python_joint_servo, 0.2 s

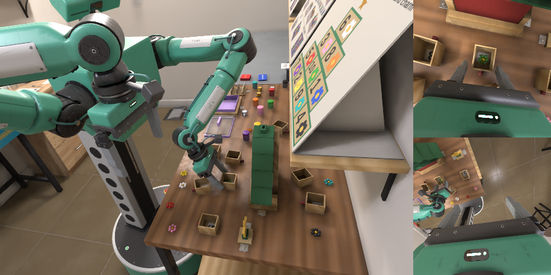R joints -14 129 31 112 -50 87 -144, 460 -350 400, 0 0 -100, 0 -100 0, 110. L joints 97 -2 -121 111 59 -78 133, 473 -59 30, 50 9 -86, 18 -98 0, 65. Torso joints 609. Base. Camera 781 -629 697, -41 69 -59, 90 41 -14
right.servo_j([-0.239, 2.252, 0.542, 1.948, -0.879, 1.518, -2.512])
right.gripper.move(0.110)
left.servo_j([1.689, -0.027, -2.111, 1.942, 1.027, -1.356, 2.313])
left.gripper.move(0.065)
torso.move(0.609)
base.move(0.000, 0.000, 0.000)

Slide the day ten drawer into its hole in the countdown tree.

left.servo_j([1.689, -0.029, -2.109, 1.940, 1.031, -1.357, 2.311])
left.gripper.move(0.011)
